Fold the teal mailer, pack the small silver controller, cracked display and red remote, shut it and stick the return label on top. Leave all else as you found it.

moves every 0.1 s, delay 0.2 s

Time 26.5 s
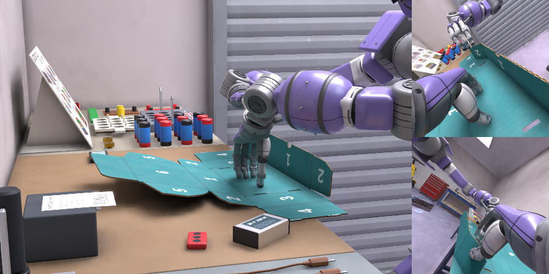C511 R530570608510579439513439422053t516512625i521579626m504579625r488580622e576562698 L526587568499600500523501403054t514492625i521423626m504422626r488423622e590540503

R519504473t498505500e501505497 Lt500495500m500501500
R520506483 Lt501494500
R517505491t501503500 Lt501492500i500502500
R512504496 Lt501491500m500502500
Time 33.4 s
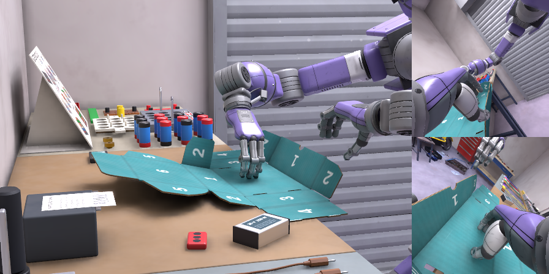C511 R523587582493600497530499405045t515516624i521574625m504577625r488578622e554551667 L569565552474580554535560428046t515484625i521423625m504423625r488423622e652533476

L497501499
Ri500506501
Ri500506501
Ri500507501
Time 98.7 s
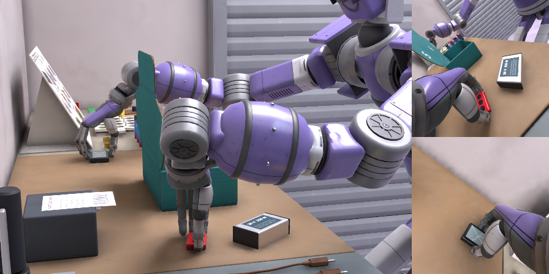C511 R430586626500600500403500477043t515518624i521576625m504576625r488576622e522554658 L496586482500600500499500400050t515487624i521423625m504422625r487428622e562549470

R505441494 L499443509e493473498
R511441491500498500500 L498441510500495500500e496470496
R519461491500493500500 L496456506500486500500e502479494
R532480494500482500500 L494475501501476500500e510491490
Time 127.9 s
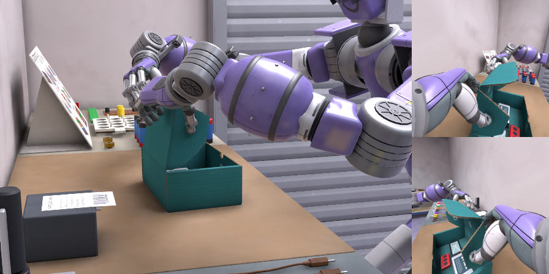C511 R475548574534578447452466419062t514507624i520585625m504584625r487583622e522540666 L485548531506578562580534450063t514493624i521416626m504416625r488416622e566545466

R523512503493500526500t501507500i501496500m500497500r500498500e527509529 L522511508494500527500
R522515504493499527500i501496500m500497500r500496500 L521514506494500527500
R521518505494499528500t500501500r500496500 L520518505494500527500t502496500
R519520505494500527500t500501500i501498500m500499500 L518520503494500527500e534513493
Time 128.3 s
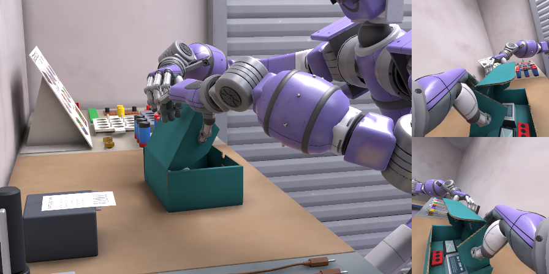C511 R483552575503579439470443424050t515515625i520580625m504580625r487579622e533545678 L493552534475580555562557446061t515491624i521416626m504416625r488415622e581550460

R515519504494500524500t500501500i501499500 L515518502495500524500e529512496
R509513502497499514500t500500499i501500500m500501500 L508512501497500514500e517509499
Le505504500
R499502500500499501500
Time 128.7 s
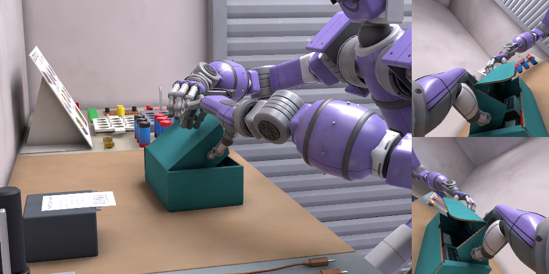C511 R489559577478571433491430429052t514513624i520580625m504579625r487576622e543550685 L499559535449571549541569441059t515490624i521416626m504416625r488415622e593555458

Rt501501500 L499501500500500500500t500498501
hold
L501499498
L508489489500501500500
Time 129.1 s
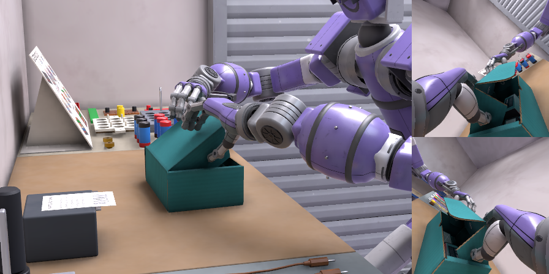C511 R488559577477571433492430429053t514512624i521581625m504579625r487576622e543551685 L498559535449571548540570441059t516490624i521416626m504416625r488415622e593555458

Rt500501501m500501500 L515477482499504500500
L519468489493515498500
L520465501486527497500t500501500
Ri500499500 L524475512484531498500e462490507
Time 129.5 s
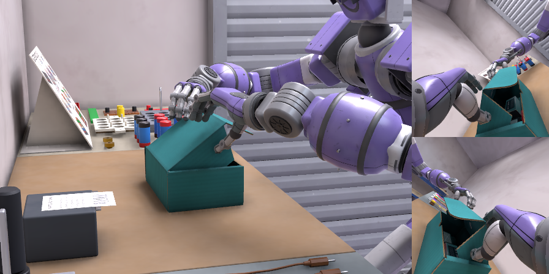C511 R488559577478571433492430429054t514512624i521581625m504580625r487576622e543551685 L503552530452572550537568437058t515489625i521416626m504416625r488416622e597553457

L529490520485529498500e466491508
Ri500499500 L532499531487526498500e466495511
L530503540488523498500e464497515
L515505543492515498500e464499518
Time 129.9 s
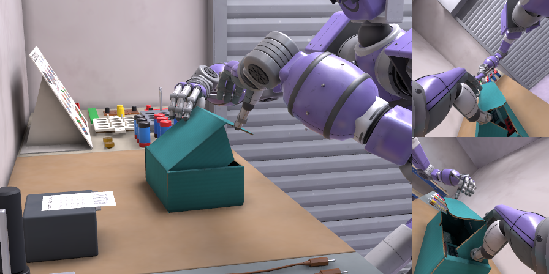C511 R488559577478571433492430429054t514512625i521582625m504580625r487576622e543551685 L518544539479586547502548412059t515490625i521416626m504416625r488415622e580548460

L499505543497507499500e465502521
R500501499 L490505543e467503522
L487504540500500500500
L491503524
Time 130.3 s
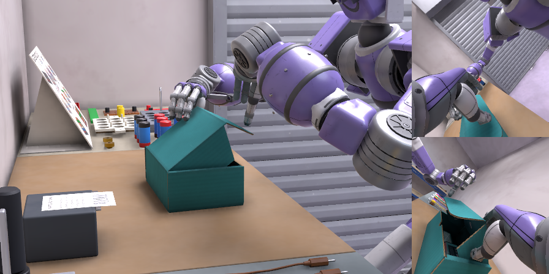C511 R488559577478571433492430429054t514512625i521582625m504580625r487576622e543551685 L520547558487590542490541410059t515490625i521416626m504416625r488415622e564549469

L497501508
hold
hold
R500500497501498499500 L495506505
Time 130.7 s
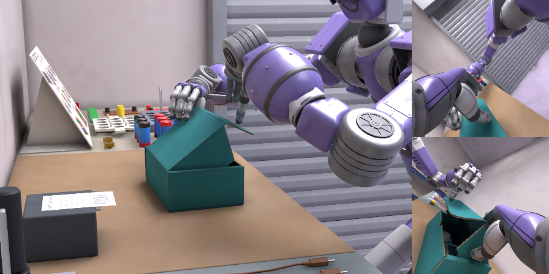C511 R488559577478571433492430429054t514512625i521582625m504580625r487576622e543551685 L518548564487590542490541409059t515490625i521416626m504416625r488415622e560549472

R500499495503497499500t501500500 L491512509
R499498496504497500500 L489515507
R500498498505498501500 L488515502t499501499
R501499499506500501500 L485514497
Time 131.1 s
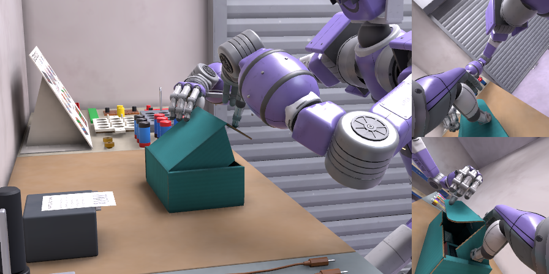C511 R488559576480573434494432427055t514511625i521581625m504580625r487576622e542551684 L515551566487590542490541409059t516490625i521416626m504416625r488415622e558550474

R501499500506500502500 L483513495t499502499
R502500500509500503500 L486512496
R505502501513500504500 L491514498t497503500
R508504502520500505500t500498500i501504500m500504500r500509500 L498516500
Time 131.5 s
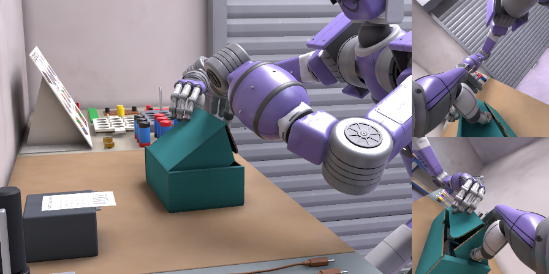C511 R489559576479578441496439421054t515511625i521581625m504580625r487576622e539548683 L509557565487590542490541410058t517489624i521416626m504416625r488415622e557553476

R510507502523500506500 L504516501t496503500
R506506501516500504500i501503500 L504510501t495502500
Ri502501500e497495499
R501502500i502499500 Lt495501500
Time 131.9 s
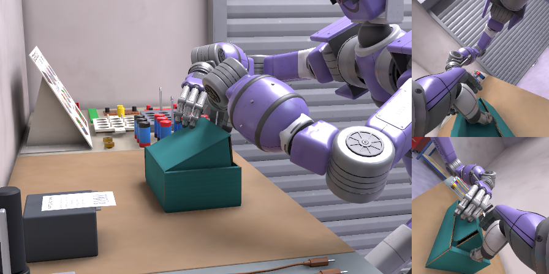C511 R491561578471590466499464407060t515510625i520586625m504584625r487584622e535541681 L509563565487590542490541409061t517492624i521416626m504416625r488415622e559557477

Ri502498500 Lt495500500
R503503499503499500500i502497500 L501499499t496498500i500502500m500503500r500503500
R509508498514500503500i502496501 L509495499t498491500i500508500m500509500r500508500
R515514498525502506500 L518489496t499489500i500511500m500512500r500512500e508493489
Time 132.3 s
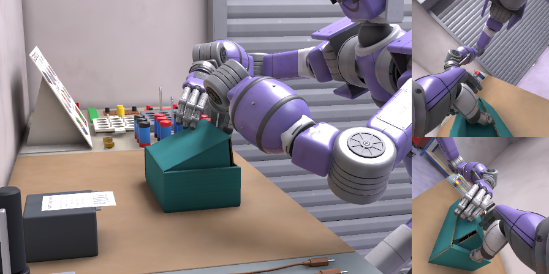C511 R491561578471590467499466406061t515510625i520588625m504584625r487585622e535540682 L509563565486590542491541409062t516493625i521416626m504416625r488416622e559557477

R513514498524502507500i502495501 L523482481t500489500i500506500m500505500r500505500e517489480
R508512499516500505500 L522480465t500497500i500506500m500505500r500505500e526488475
R504509500510500502500i501496500 L511487456500498499500t500497500i500503500
R502506500506500501500 L497496453500496498500t500497499i500504499m500502499
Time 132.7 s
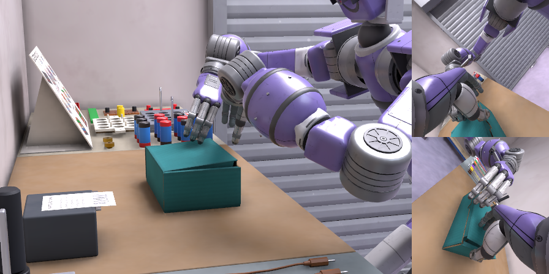C511 R496566578463593497499496400060t515510625i522584626m504584625r487585622e528538675 L518557557486590542490541409041t515481625i521426626m504426626r488425622e567553469

Ri500498499 L483500449499493496500t501486497i500508498m500505498
R500502500 L472500446499489495500t500497500i500501500m500501500
L463500443499486495500t500501501i500498501m500499501e506489493
L458501441498484495500
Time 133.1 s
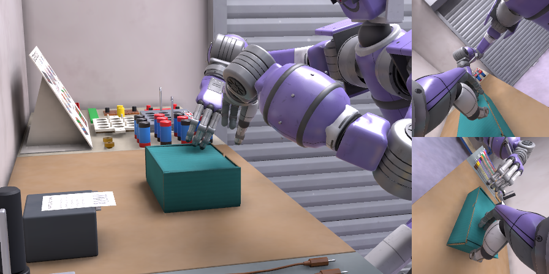C511 R497568579462592502499501400059t515510625i522584625m504584625r487585622e526538673 L512556535486590540502541409026t515473623i521433624m504430624r488428622e576551463

L454500442498481495500t500503500i500498500
L451500444498479494500
Ri500499500 L452500448498478494500
L454500453497477495500
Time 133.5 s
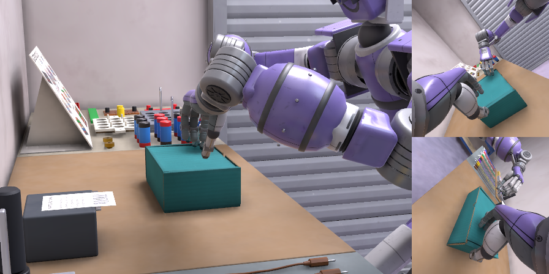C511 R497568579462592502499501400059t515510625i521584625m504584625r487585622e526538673 L493556509483592535530538413035t515478624i521429625m504428626r488428622e573546463

L461501462497477496500e488486504
Ri500499501 L468501471497476497500
L477500480497476499500
Ri500500501 L486501490498476500500
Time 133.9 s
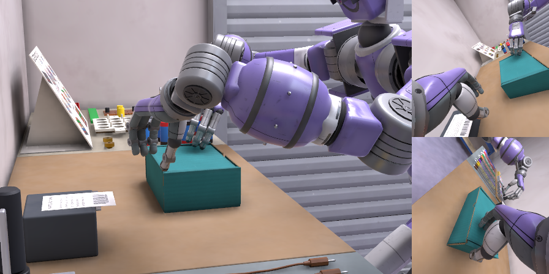C511 R497568579462592502499501400059t515510625i521584625m504584625r487585622e526538673 L477556493481594527557533425035t515478624i521428625m504428626r488428622e567542465

L493505497499471502500
L497508503500467506500
L500509505502468509500
L501510506503471511500
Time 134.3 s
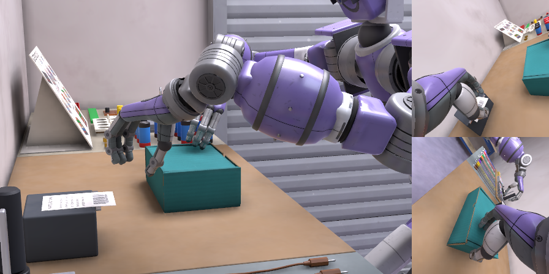C511 R497567579462592501499501400059t515510625i521583626m504584625r487585622e526538673 L471558488469594513585534459035t515478624i521428625m504428626r488428622e576542460

Ri500501500 L500512505504474512500
L499513503504477515500
R499502500 L498514501502479518500e509542511
Ri501501499 L496516499500481522500e508562523
